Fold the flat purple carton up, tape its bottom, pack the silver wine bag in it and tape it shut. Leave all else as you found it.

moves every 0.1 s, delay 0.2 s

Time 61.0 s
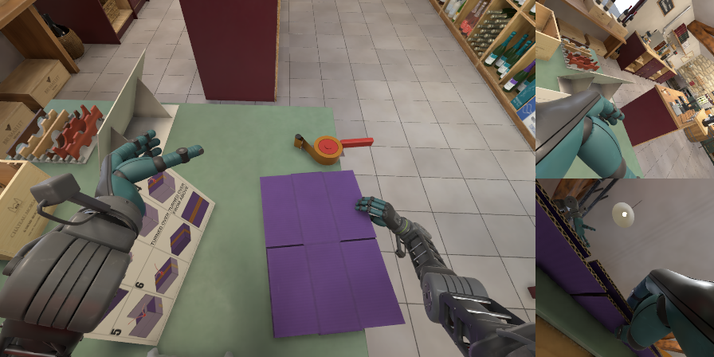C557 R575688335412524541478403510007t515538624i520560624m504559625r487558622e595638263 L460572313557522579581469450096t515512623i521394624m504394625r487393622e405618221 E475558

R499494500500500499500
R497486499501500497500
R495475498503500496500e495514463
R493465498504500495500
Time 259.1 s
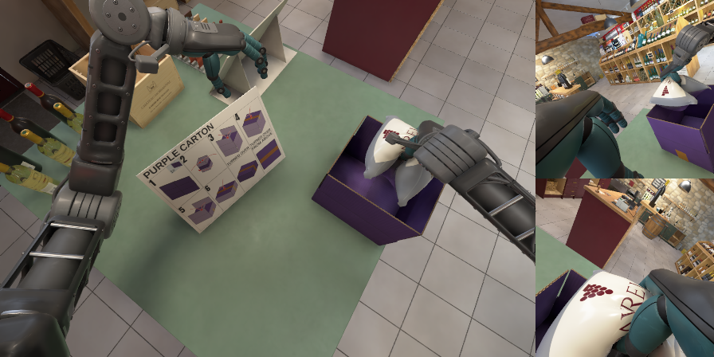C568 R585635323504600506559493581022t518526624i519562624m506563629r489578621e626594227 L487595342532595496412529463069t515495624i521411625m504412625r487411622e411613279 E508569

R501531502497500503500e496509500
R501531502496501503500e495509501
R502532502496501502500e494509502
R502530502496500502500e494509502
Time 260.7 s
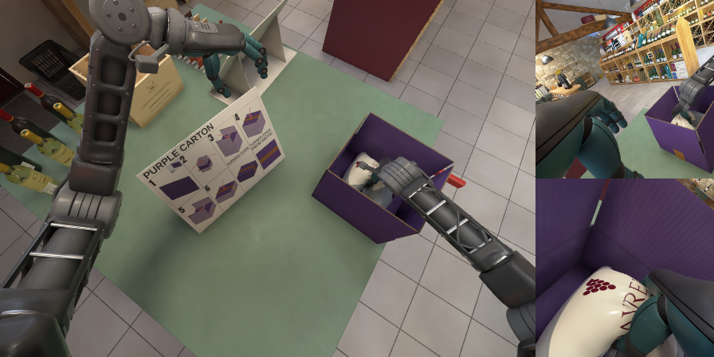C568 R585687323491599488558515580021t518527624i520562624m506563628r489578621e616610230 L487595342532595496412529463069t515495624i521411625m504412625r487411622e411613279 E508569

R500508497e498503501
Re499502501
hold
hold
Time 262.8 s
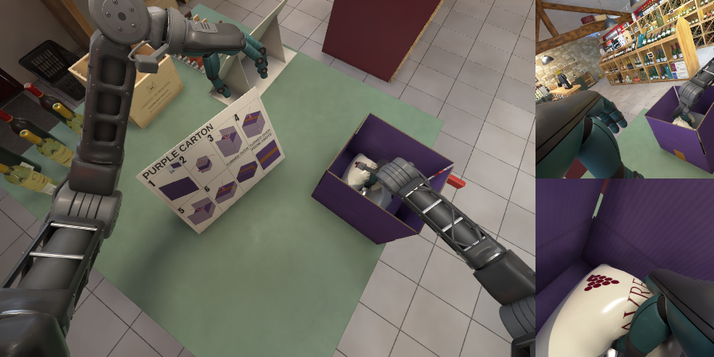C568 R585690323490599487558517580021t518526624i520562624m506563628r489578621e615611230 L487594342532595496412529463069t515495624i521411625m504412625r487411622e411613279 E508569

R494506489499495500500
R493506488498494501500
R493506488498495501500
R494506489498496501500
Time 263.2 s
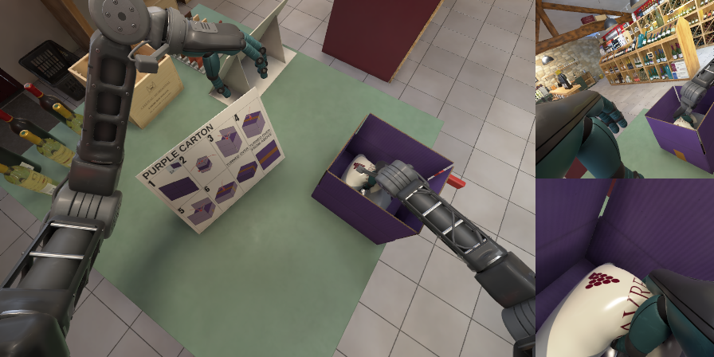C568 R584690321491599486554516583021t518526624i520562624m506563628r489578621e616611229 L487594342532595496412529463069t515495624i521411625m504412625r487411622e411613279 E508569

R494506490498496501500t501542481
R496506492
R497506493
hold
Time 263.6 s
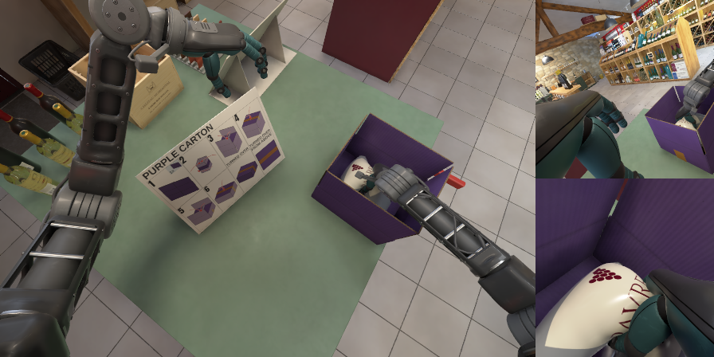C568 R582690319492599486548516586022t520526624i520562624m506563628r489578621e617610227 L487594342533594496412529463069t515495624i521411625m504412625r487411622e411613279 E508569

hold
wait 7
R499495499499500501500
hold
hold
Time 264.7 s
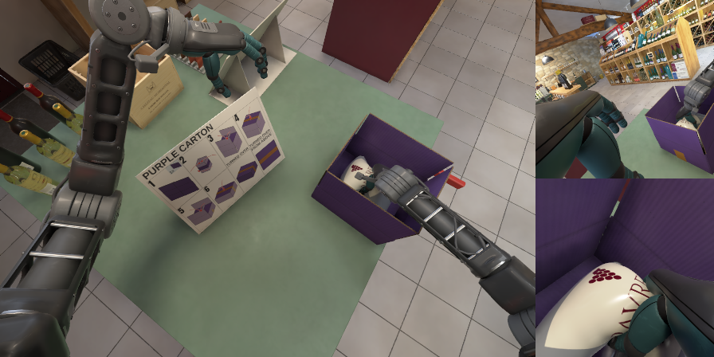C568 R582689319491599486548516586022t520526624i520562624m506563628r489578621e617610227 L487594342532595496412529463069t515495624i521411625m504412625r487411622e411613279 E508569

R499503497
hold
hold
hold
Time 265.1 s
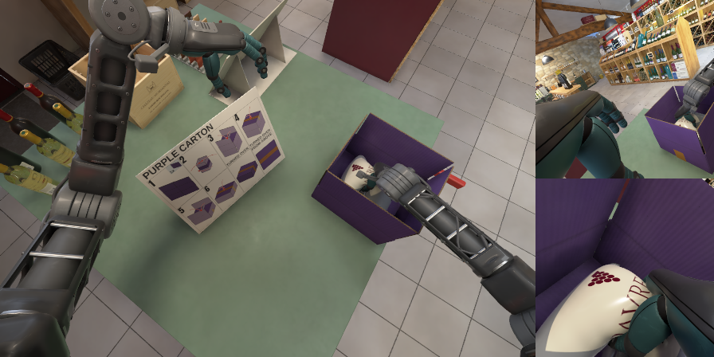C568 R582689320491599486548516586022t520526624i520562624m506563628r489578621e617610227 L487594342532595496412529463069t515495624i521411625m504412625r487411622e411613279 E508569

R500495500
hold
hold
hold
hold
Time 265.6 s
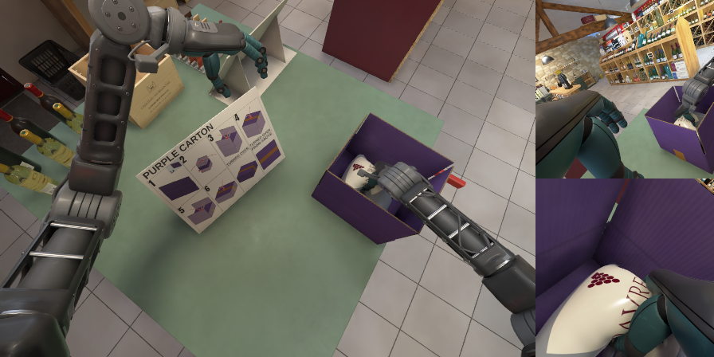C568 R583688320491599486548516586021t520526624i520562624m506563628r489578621e617610228 L487594342532595496412529463069t515495624i521411625m504412625r487411622e411613279 E508569

R499504498500500500500i500479492
Rt499533488i500487496m498487494r498499501
Rt496503502i500512504m497512500r498511502
Rt495473502i500532503m498534499r498519501
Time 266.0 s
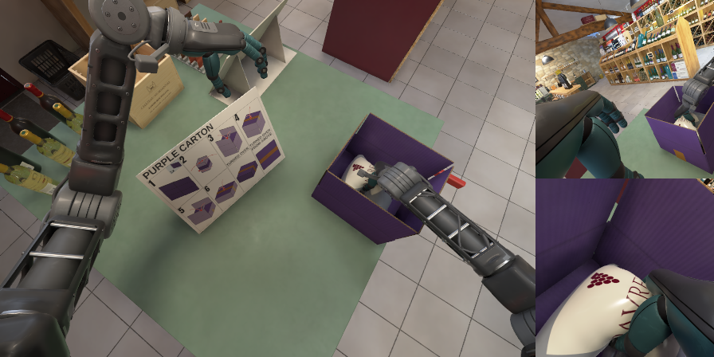C568 R583689320492599487549516586022t520526624i521562624m506563628r489578621e617610227 L487594342532595496412529463069t515495624i521411625m504412625r487411622e411613279 E508569

Rt496472499i502534498m499528497r499521499
Rt496476495i504525495m499522495r498515498
Rt497485495i504515495m500516494r499509498
R500500500500500500500t497492497m500512496r499504499
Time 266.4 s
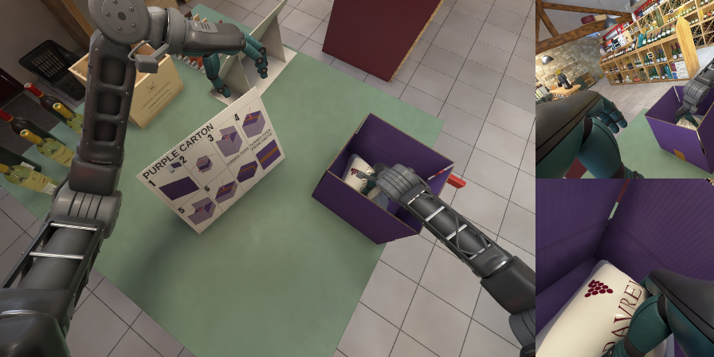C568 R582689319491599486549516586090t517494625i519601626m504597627r488603622e617610227 L487594342532595496412529463069t515495624i521411625m504412625r487411622e411613279 E508569

Rt498494498m500505498r500500501
Rt500514504i499492503m500492502r500492501
Rt501533506i498482505m500484503
Rt502549504i498474505m500480503
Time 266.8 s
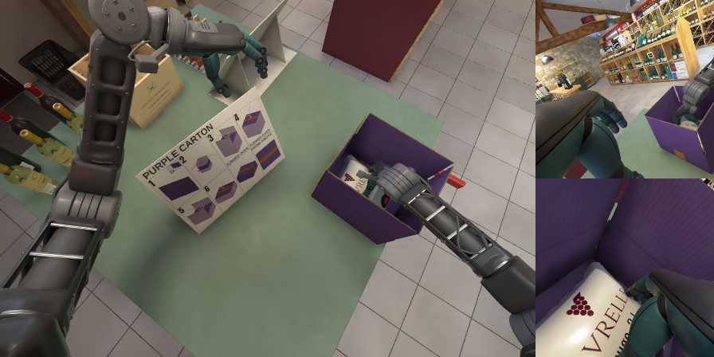C568 R582689320491599487549516586096t514482621i522608623m504611623r487609621e617610227 L487594342532595496412529463069t515495624i521411625m504412625r487411622e411613279 E508569

Rt502540502i499477504m500484501r500493500
R499504495499500500500t501520501i500488502m501492501
R498506491498499500500t501506500i500494500m501494500r500492501
R498497491t500498499i500498499m500498500
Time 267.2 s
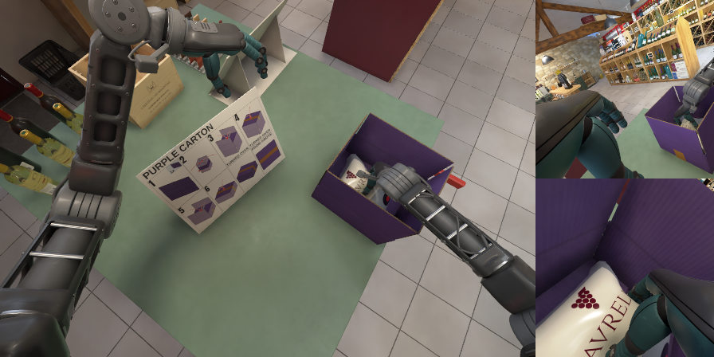C568 R582688320491599487548516586064t515514627i520591628m503594626r487600621e617610227 L487594342532595496412529463069t515495624i521411625m504412625r487411622e411613279 E508569

R499483493498500500500t500497499i501501498m500499499
R499469496499501499500t500496499i501504498m500501499
R500460498501502498500t500494499i501504498m500502500r500497500
R500452498503503497500t500483497i500513497m500511500r500510500
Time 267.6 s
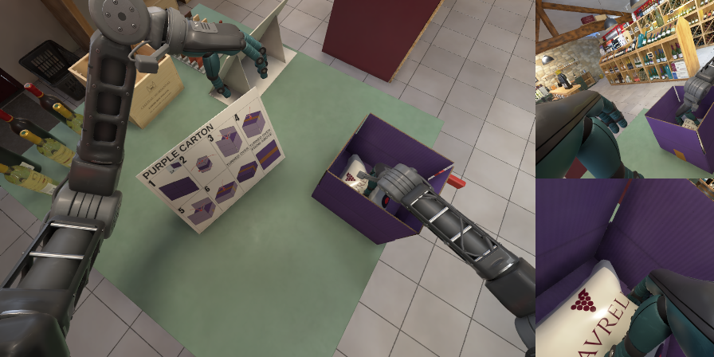C568 R582683317492598485548517586070t515508627i520592628m504593625r488594622e620607226 L487594342532595496412529463069t515495624i521411625m504412625r487411622e411613279 E508569

R500448498505504496500i500510499e510483499
R500464500i500507499
R500486500501502499500
hold
